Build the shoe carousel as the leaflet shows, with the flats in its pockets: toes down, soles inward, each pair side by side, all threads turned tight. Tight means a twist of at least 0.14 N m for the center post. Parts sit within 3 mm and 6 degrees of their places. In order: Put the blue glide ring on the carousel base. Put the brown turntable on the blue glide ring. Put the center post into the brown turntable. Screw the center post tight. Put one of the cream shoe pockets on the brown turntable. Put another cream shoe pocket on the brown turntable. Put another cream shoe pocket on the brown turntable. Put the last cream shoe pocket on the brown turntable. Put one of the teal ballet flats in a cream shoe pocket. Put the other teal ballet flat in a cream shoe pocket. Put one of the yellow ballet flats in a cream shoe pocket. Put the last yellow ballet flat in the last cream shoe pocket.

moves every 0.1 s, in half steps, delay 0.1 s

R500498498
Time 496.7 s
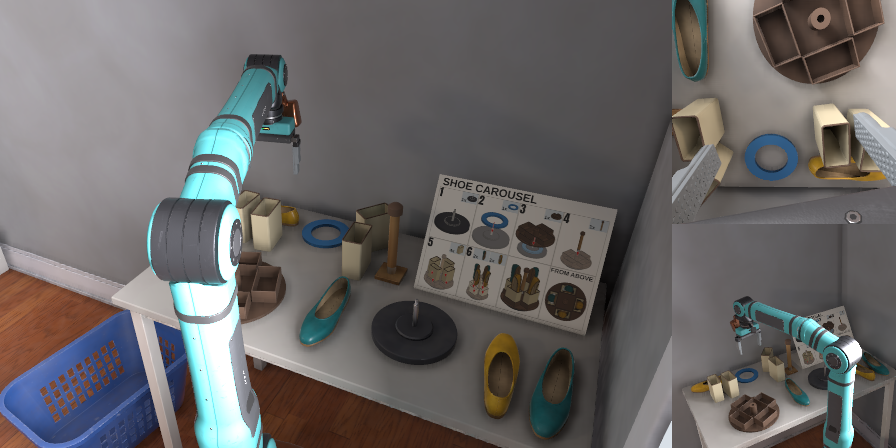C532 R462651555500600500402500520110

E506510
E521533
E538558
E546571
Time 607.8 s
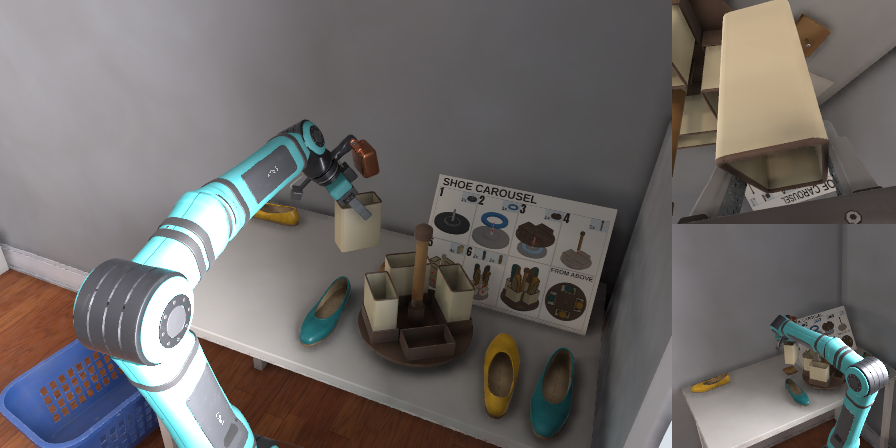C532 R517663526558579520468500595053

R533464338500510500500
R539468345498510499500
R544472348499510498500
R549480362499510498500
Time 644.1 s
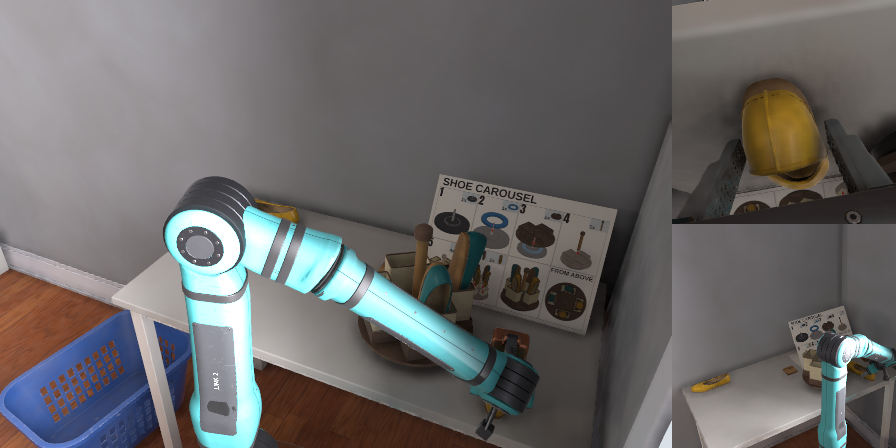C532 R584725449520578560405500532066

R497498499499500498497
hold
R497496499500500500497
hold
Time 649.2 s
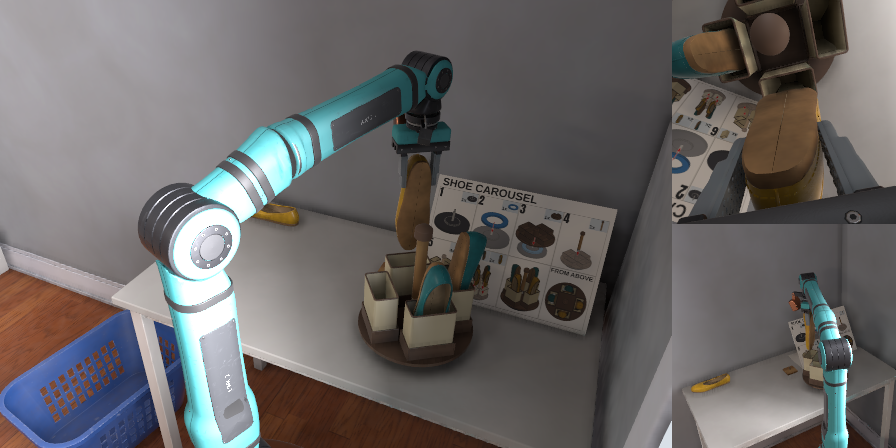C532 R544641516501600497401500484054

hold
hold
hold
hold
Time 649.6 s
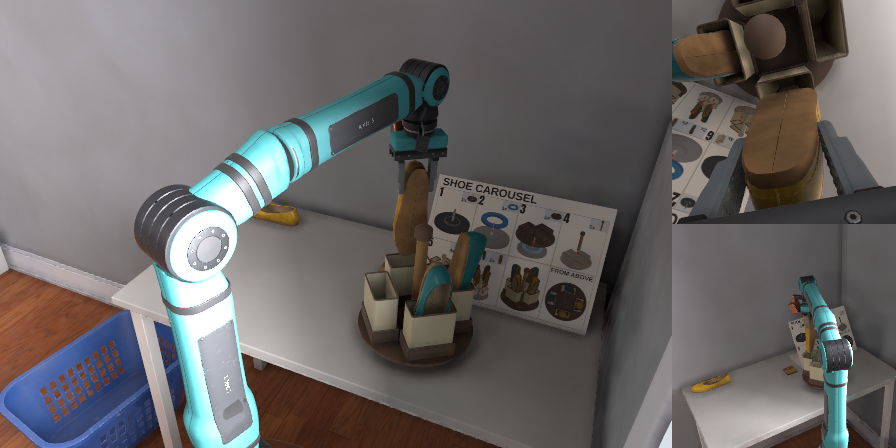C532 R543644516501600497401500483054

R498512498499496496500
R496530497498494489500
R496552497
R496568497
R498580498
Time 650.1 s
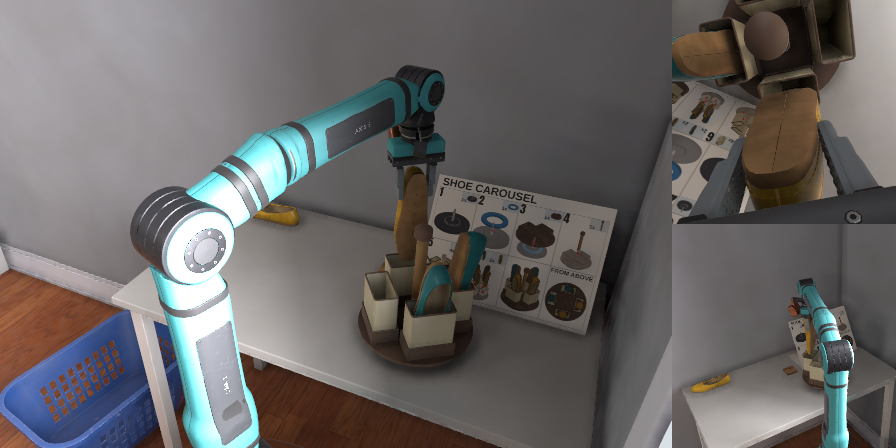C532 R543648516505600496402504481054

R498584498
R497582504496500499500
R496578509492500498500
R495570515488498498500
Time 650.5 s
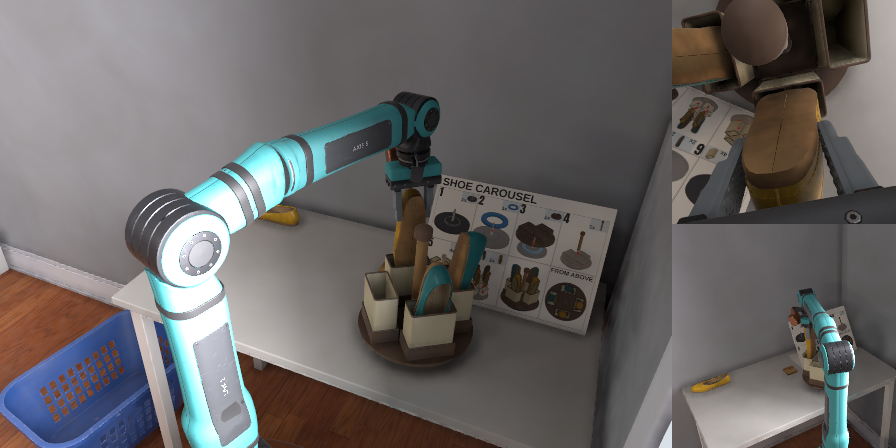C532 R543662516505600495402504481054

R495562515488498498500
R495546513490500498500
R496532507
R497516505496500499500
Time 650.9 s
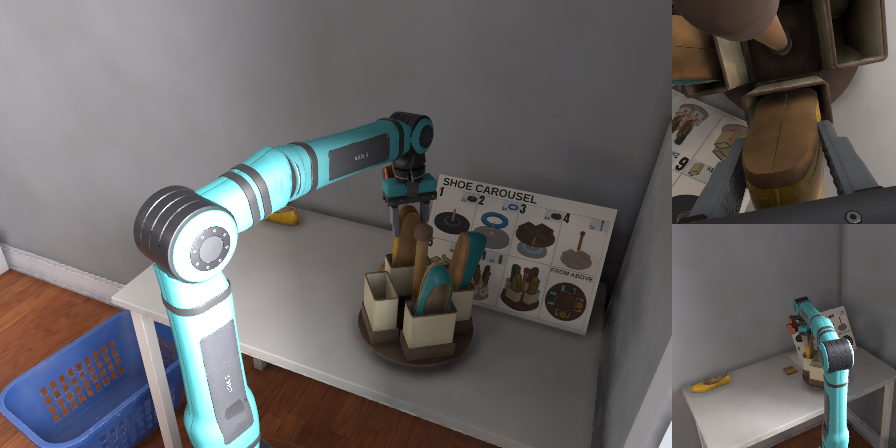C532 R543674518507599489402504480054

hold
hold
hold
hold
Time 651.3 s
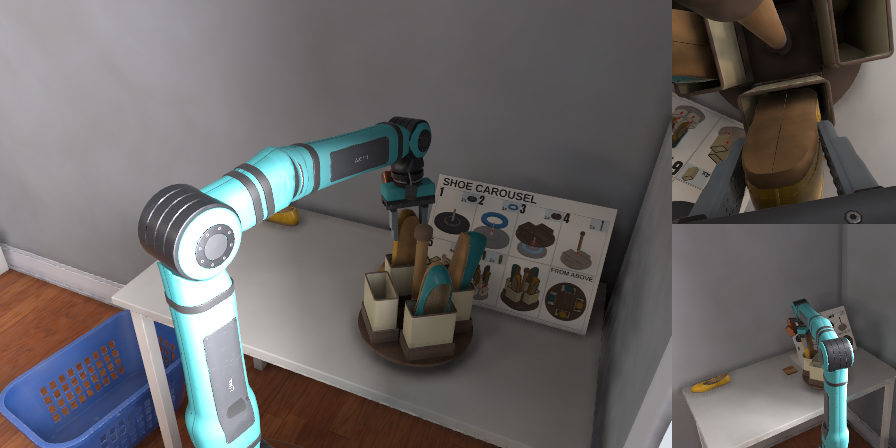C532 R542676519507599487402504479054

R498498498500500500522
hold
hold
hold
hold
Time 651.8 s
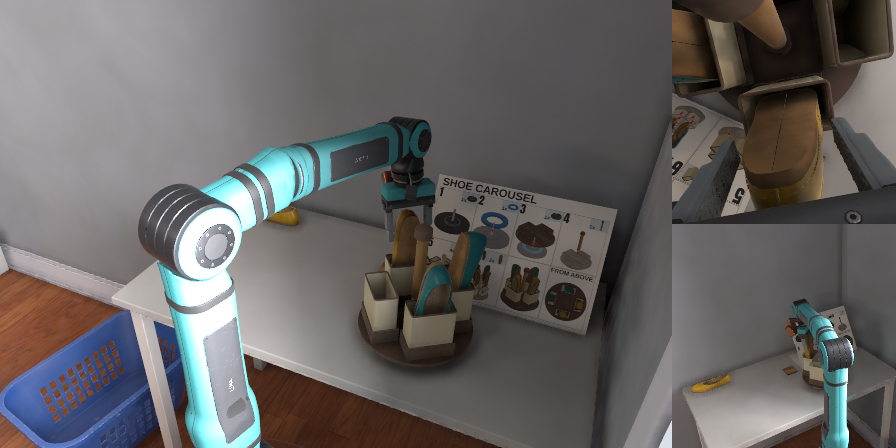C532 R542676519507599487402504479076

hold
R496474501500500500508
R495448505
R492414509
R489396514
R481400525502498502500
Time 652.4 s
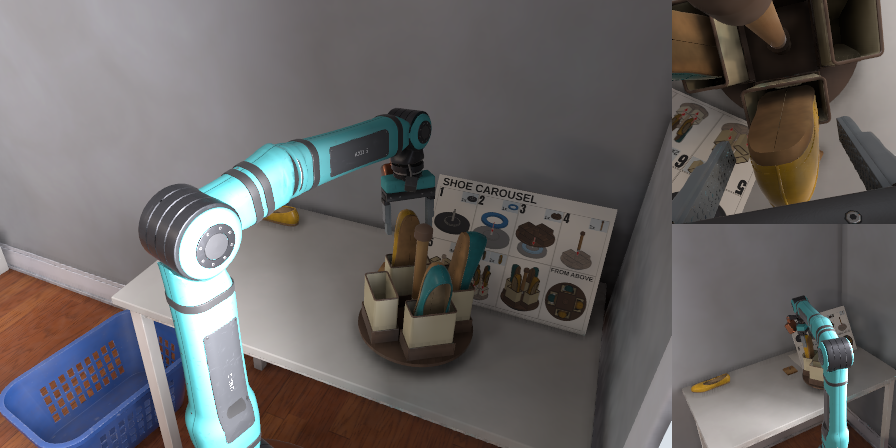C532 R542670520507599487402504479084

R469420541505494505500
R447456567508488512500
R428488593511484517500
R412518613511480521500
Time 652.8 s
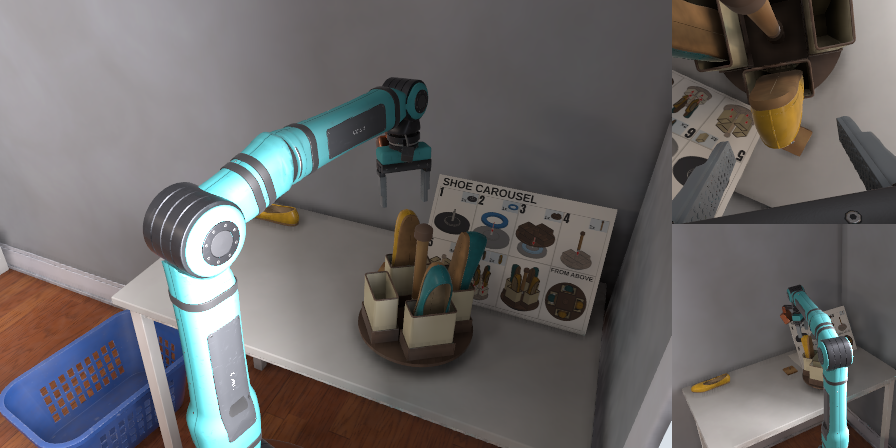C532 R538656526505599489403502477084

R404536621516476525500
R399552623519474528500
R397564619521472530500
R395568618525470531500
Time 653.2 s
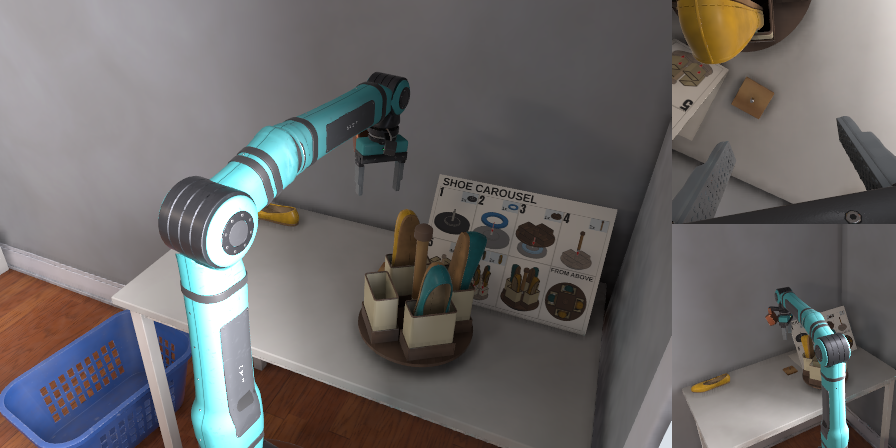C532 R523660545493600496407492464084

R397570619529468530500
R397568619530468530500
R398566622532468529500
R398564623534468529500
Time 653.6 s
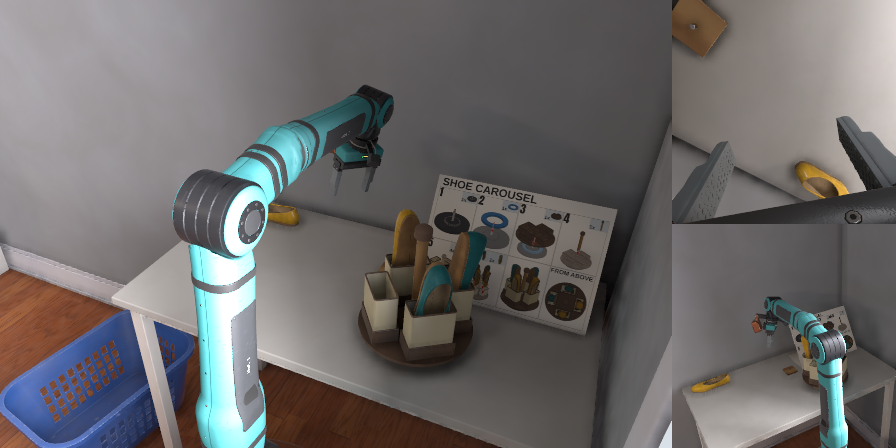C532 R507672565477597507417484447084

R398562621536470528500
R399564622537470527500
R399562621537472525500
R401564621537474523500
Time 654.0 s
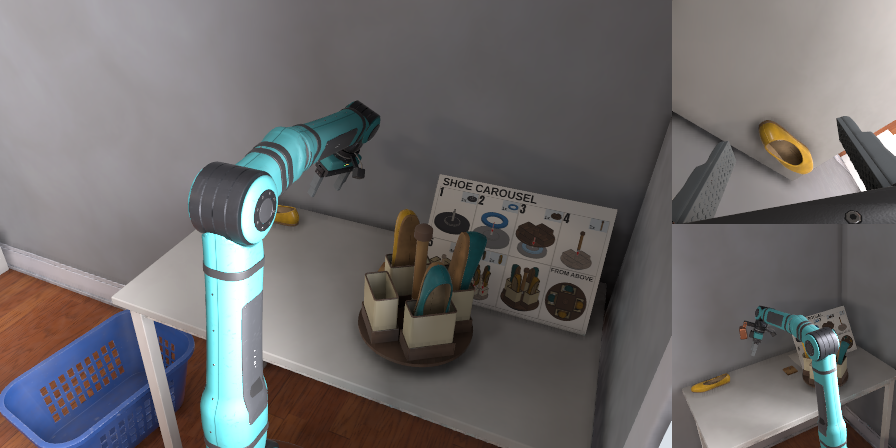C532 R490682585460590519430483430084

R401564621536476522500
R404568620535480521500
R408570617533482518500
R417574604529484514500
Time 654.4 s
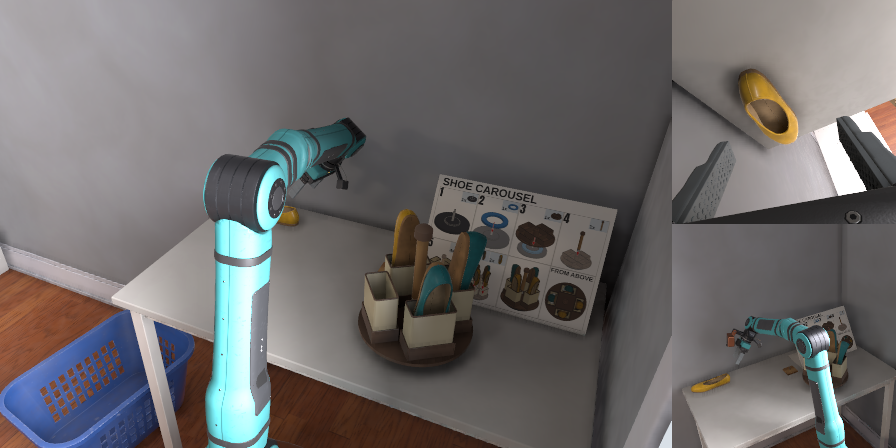C532 R474693605446579528443491418084

R430574586524488511500
R453568557517492508500
R474556531510496506500
R490536510
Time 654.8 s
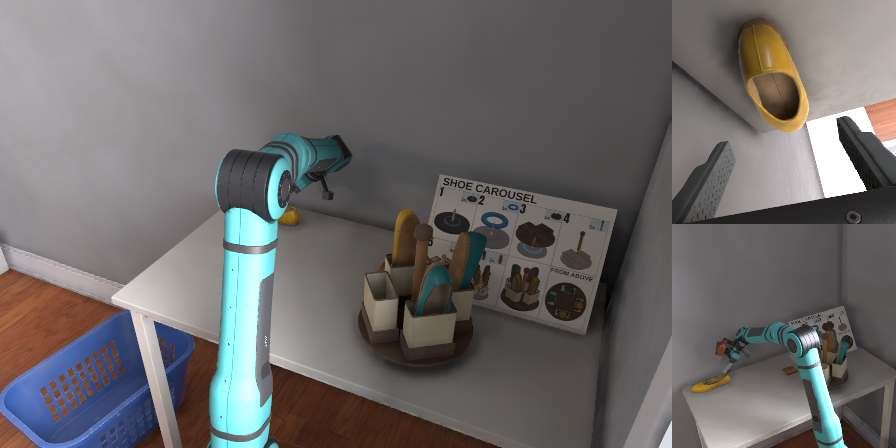C532 R462705621439571534450498413084

R497516502
hold
hold
hold
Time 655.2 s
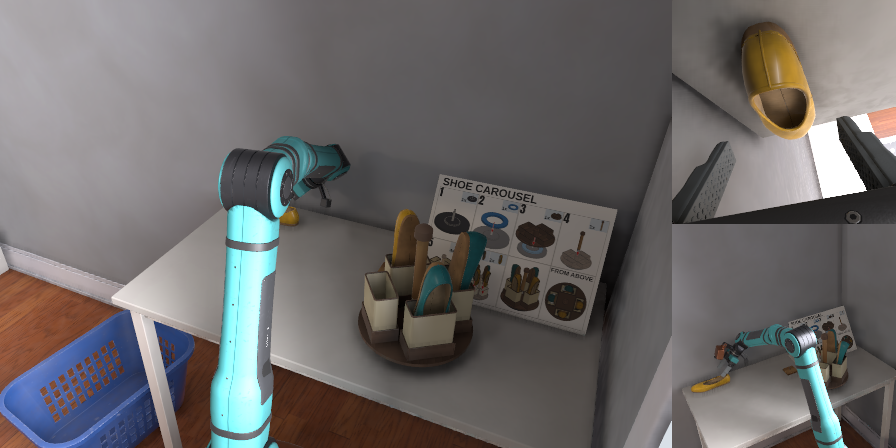C532 R461710622437570535451500413084

R494516501
R487536505
R478560510
R473572513
